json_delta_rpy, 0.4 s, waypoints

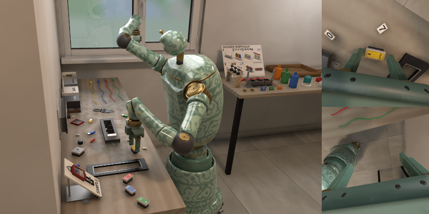R 254 -570 296, 0 0 -100, 0 -100 0, 110. L 433 247 32, 1 0 -100, -21 98 0, 59. Base. Camera 714 1463 789, -29 -87 -40, -95 29 5

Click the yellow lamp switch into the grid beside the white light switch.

{"right": {"position": {"x": 0.0, "y": -0.2, "z": -0.1}}, "left": {"position": {"x": -0.3, "y": 0.4, "z": -2.2}, "rotation": {"roll": -0.3, "pitch": -0.3, "yaw": -0.7}, "grip": 0.33}, "base": {"forward": 0.1, "left": -0.4, "turn_left": 0.0}}
